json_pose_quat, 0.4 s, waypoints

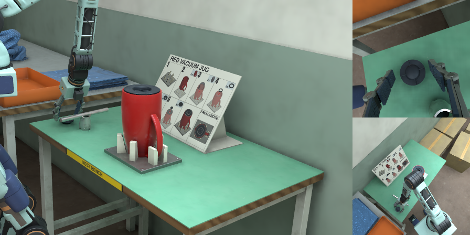R 325 194 760, -9 49 -87, 98 18 0, 76. Base. Camera -118 -1653 1391, 43 85 -32, 90 -44 5
{"arm": {"position": [0.325, 0.194, 0.760], "rotation": [0.198, -0.618, -0.743, -0.165], "gripper": 0.076}, "base": [0.000, 0.000, 0.000]}

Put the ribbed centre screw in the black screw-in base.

{"arm": {"position": [0.325, 0.195, 0.755], "rotation": [0.197, -0.618, -0.743, -0.165]}}
